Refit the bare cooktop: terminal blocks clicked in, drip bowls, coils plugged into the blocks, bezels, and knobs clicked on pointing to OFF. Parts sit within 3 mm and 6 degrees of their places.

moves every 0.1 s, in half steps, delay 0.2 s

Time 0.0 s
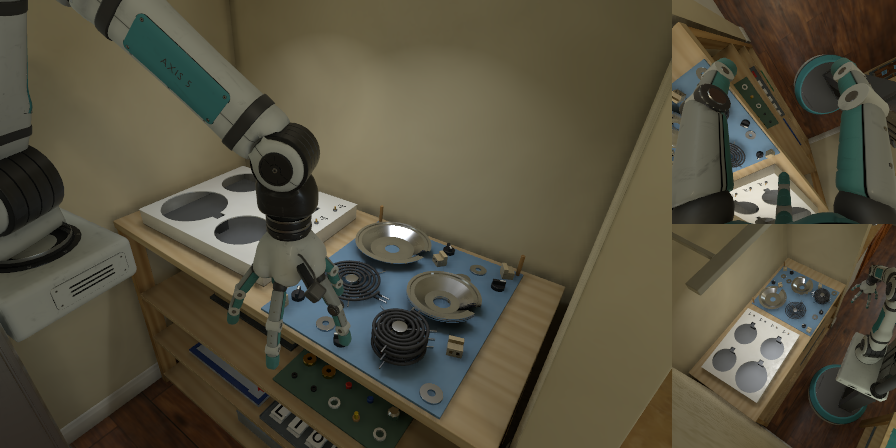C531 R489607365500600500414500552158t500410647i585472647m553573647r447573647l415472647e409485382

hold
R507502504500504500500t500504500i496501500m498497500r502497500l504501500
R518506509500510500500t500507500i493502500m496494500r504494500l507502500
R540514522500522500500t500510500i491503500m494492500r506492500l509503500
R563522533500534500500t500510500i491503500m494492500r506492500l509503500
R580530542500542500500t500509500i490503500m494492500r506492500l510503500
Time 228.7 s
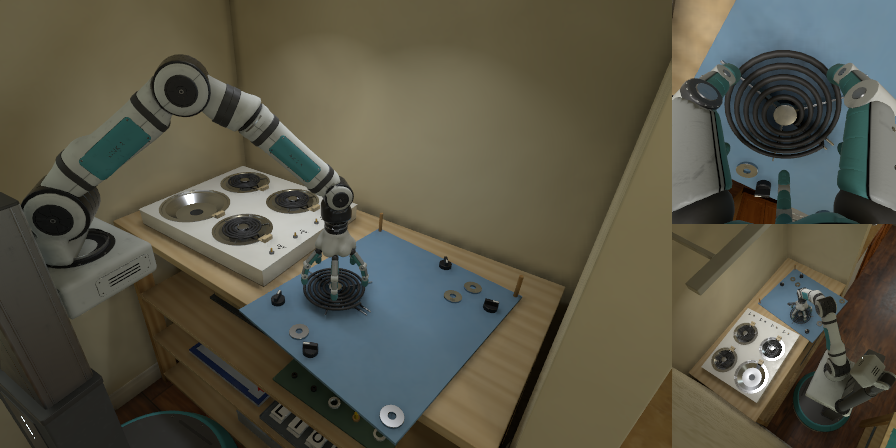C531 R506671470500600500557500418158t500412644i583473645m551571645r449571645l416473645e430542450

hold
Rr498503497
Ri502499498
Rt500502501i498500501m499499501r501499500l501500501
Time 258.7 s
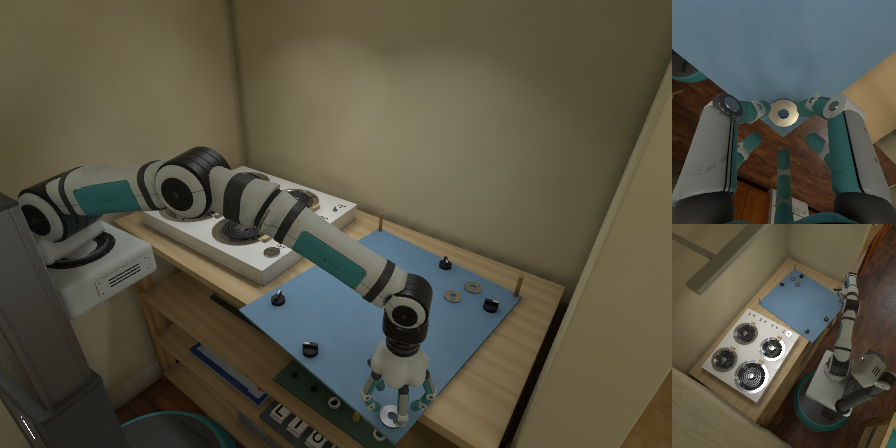C531 R535673375500600500561500421061t500461647i537488646m522531646r477531646l463488646e445572406

R498538499500500500500
R496530501
R498518501
R498508501
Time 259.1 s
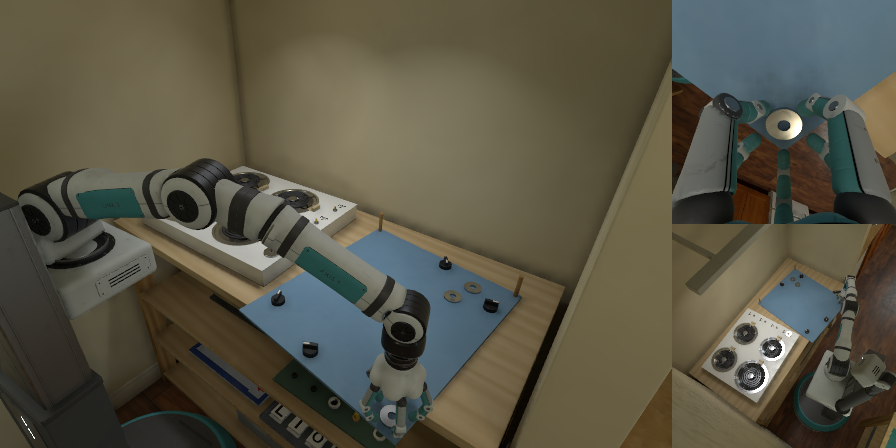C531 R535682375500600500561500421061t500461647i537488646m522531646r477531646l463488646e446577405

hold
R498498499
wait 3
Rt500503500i497501500m499498500r502498500l503501500
Rt500505500i496502500m498496500r503497500l504501500
Rt500505500l504501500
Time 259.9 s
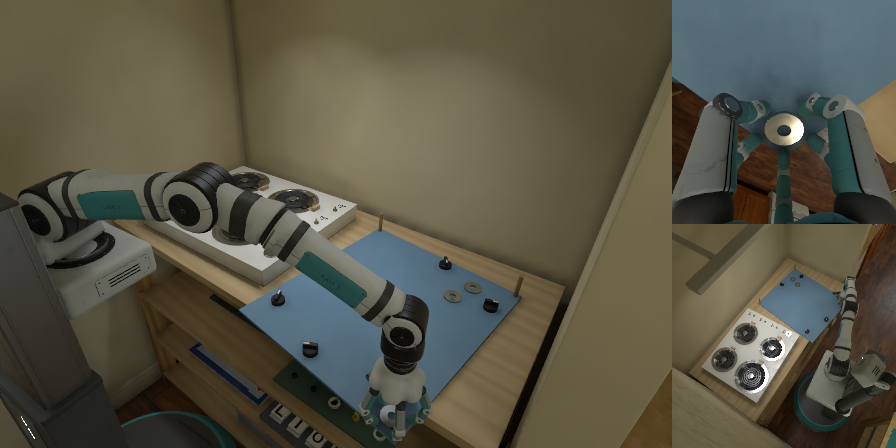C531 R535684375500600500561500421061t500461647i536488646m522531646r477531646l463488646e447579405

Rt500505500i496502500m497497500r502497500l504501500
Rt500505500i496501500m497497500r502497500l504501500
Rt500505500i496501500m497497500r502497500l504501500
Rt500505500i496501500m498496500r502497500l504502500
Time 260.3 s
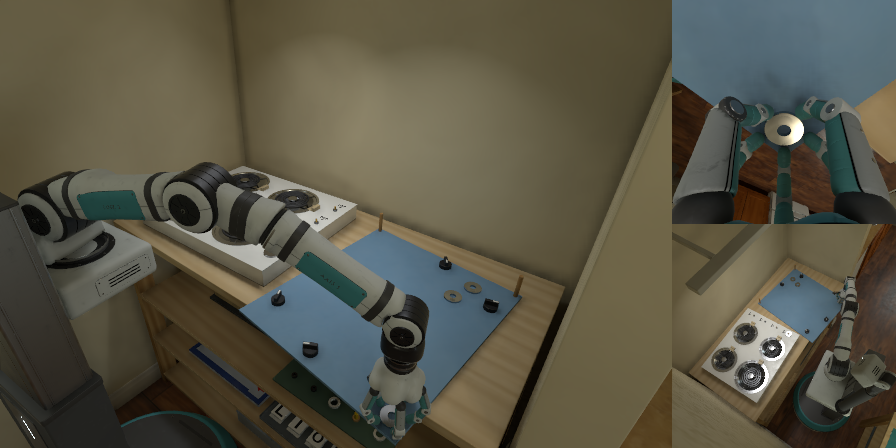C531 R535684375500600500561500421051t500468647i532490646m520527646r480528646l468489646e447579405

Rt500502500i496501500m499499500r502497500l504502500
Rt500499500i496501500m501500500r502497500l500501500
Rt500502500i499500500m499498500r500499500l501500500
Rt500507497i493502497m495492497r504494497l508502497
hold
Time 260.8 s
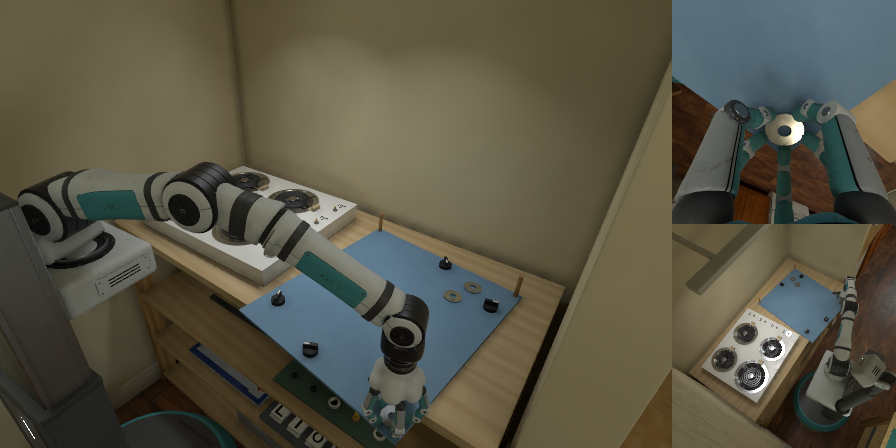C531 R535684375500600500561500421046t500470647i528491647m519526647r482525647l471491647e447579405

Ri493503497l508503497
Rt500504499
Rt500502500i495502498m497495498r503496499l506502498
Rt500503499i493503497m496494497r504495498l507502497
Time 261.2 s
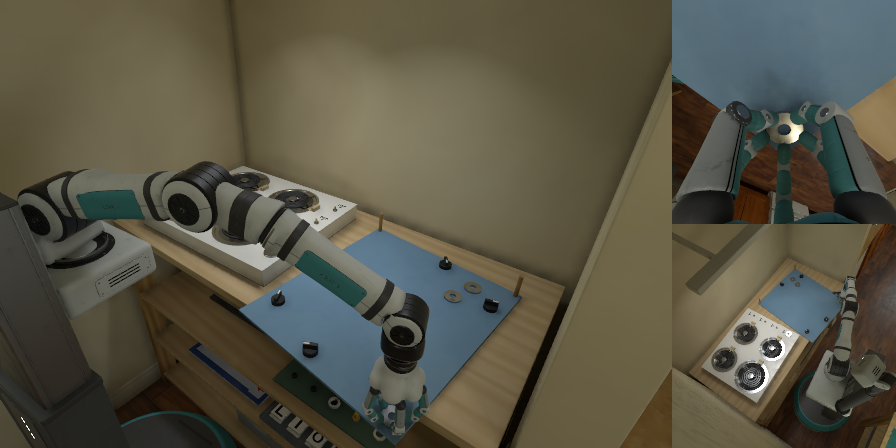C531 R535683375500600500561500421036t500477645i525492645m516522645r484522645l475492645e447579405

Rt500504498i492503496m495493496r504494497l508503496
Rt500505498i491503496m494492496r505493497l510503496
Ri490504495m494491495r506492496l511504495
Rt500506497i489504494m493490494r506491495l512504494
Rt500507497i487505494m492489494r507490495l513504494
Rt500508496i486505493m491488493r508489494l514505493
R496496501t500509496i485505493m491487493l516505493
R495478503t500510495i484506492m490486492r509488493l517506492
R493460517i483506491m489485491r510487492l518506491
R487450546t500511494i482506490r511486491l519506489
R480452577t500512494i481507490m488484490r511485491
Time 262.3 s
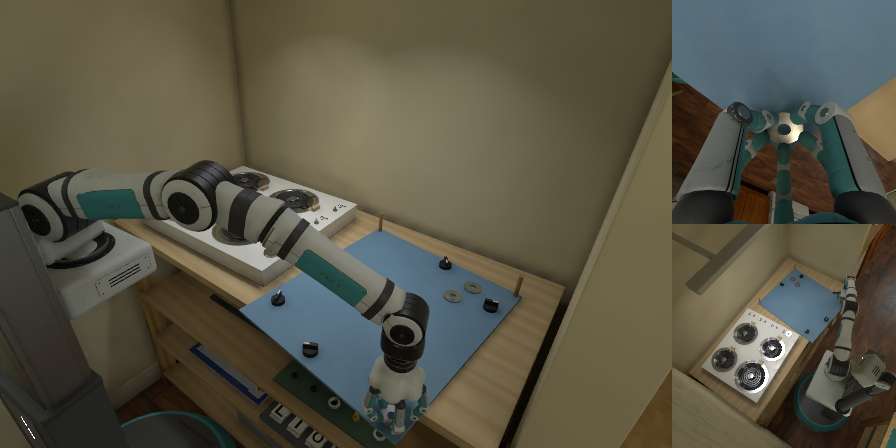C531 R535682375500600500561500421035t500477645i525491645m516522645r484521645l475492646e446577405

R471464606
R465476623
R463482629
R465484629
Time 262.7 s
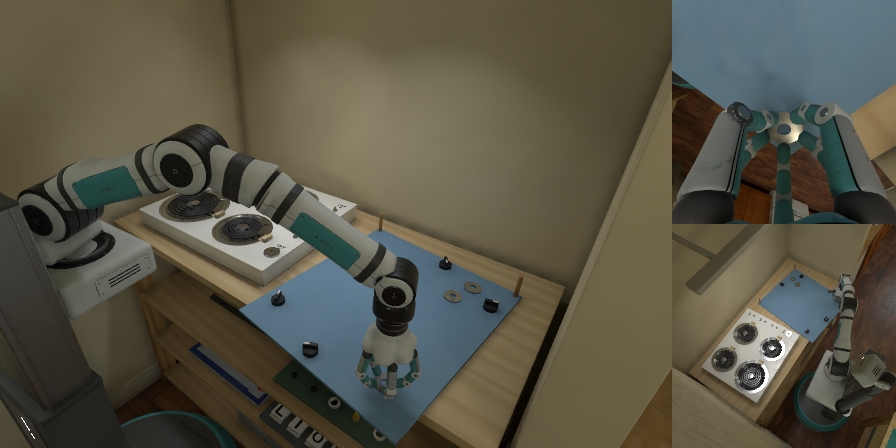C531 R531672391500600500561500420035t500477645i524491645m516522645r484521645l475492646e443562413

R465486627
R465488627
R465488627
R463486627
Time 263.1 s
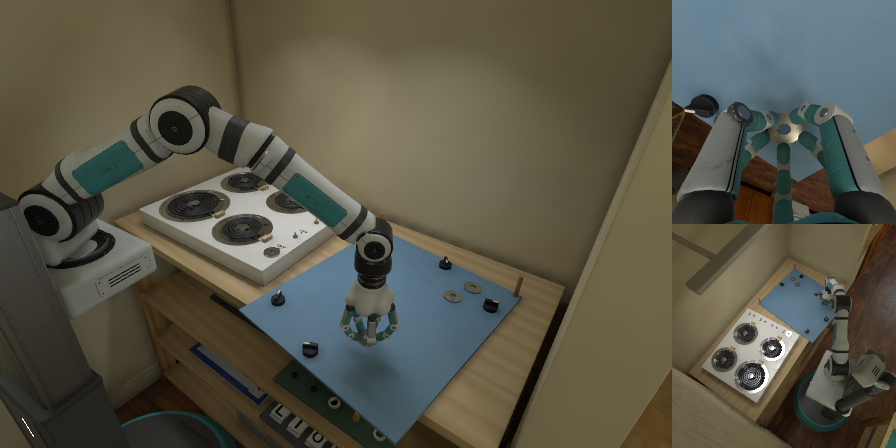C531 R524669419500600499561499421035t500477645i524491645m516522645r484521645l475492646e438550427

R463486627
R463486627
R463486627
R463486627
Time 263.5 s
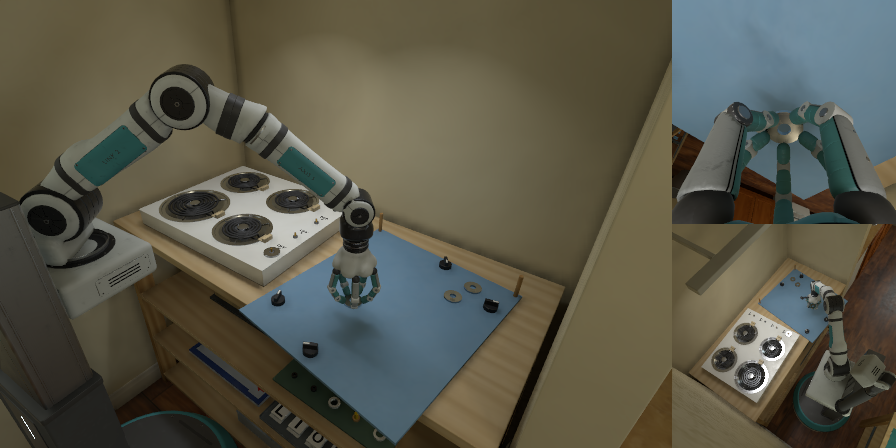C531 R516667448500600499561499420035t500477645i524491645m516522645r484521645l475492646e434544440

R464486625
R464486625
R465486627
R465486627
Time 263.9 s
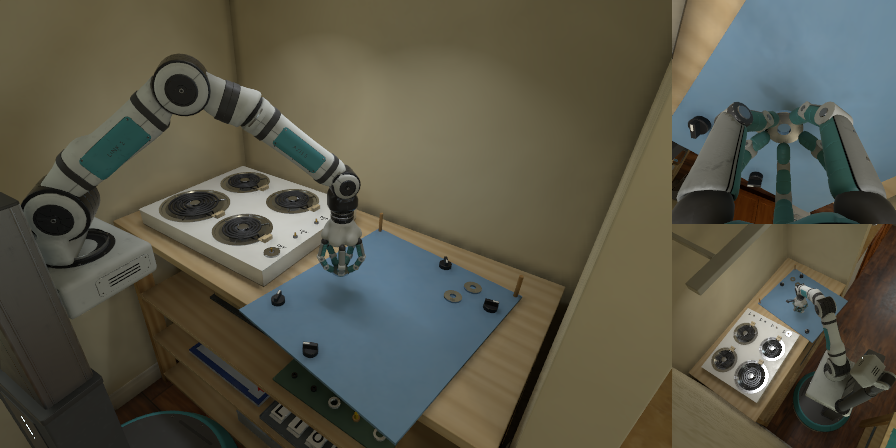C531 R509665476500600499561499420035t500477645i524491645m516522645r484521645l475492646e430542452

R463488627
R464488625
R466488625
R466486625
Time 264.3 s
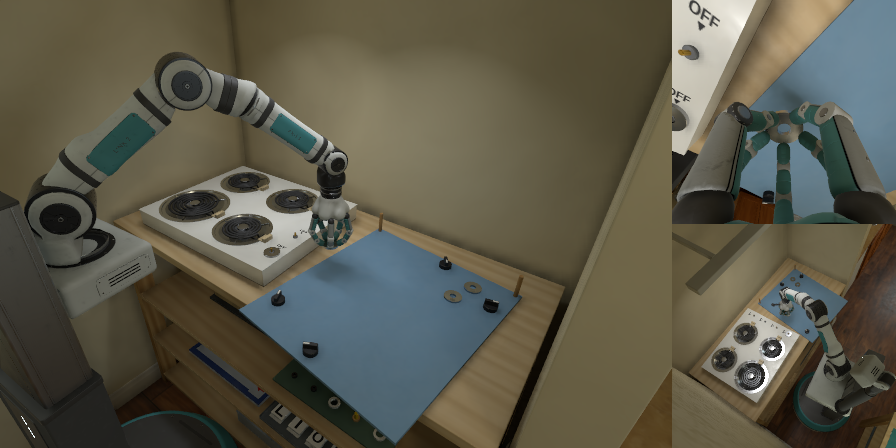C531 R502662504500600499561499420035t500477645i524491645m516522645r484521645l475492646e426544465

R464486625
R465486627
R465488627
R466488625
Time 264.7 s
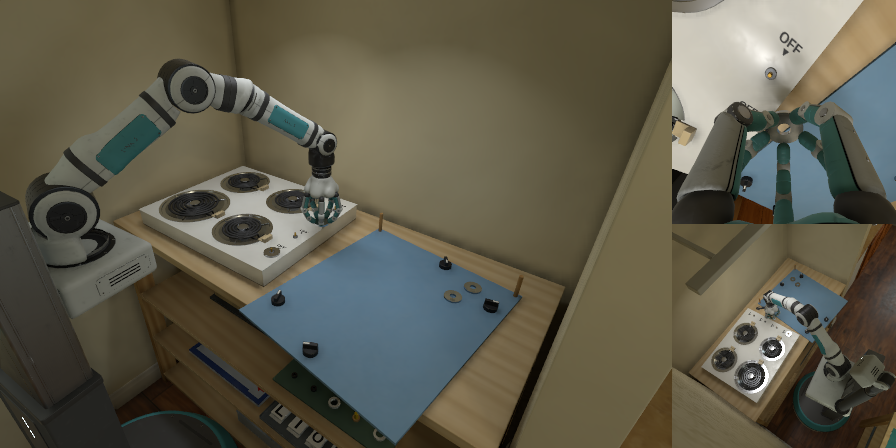C531 R494660532500600499561499420035t500477645i524491645m516522645r484521645l475492646e423549477

R466486624
R469488614
R472490596
R479492571
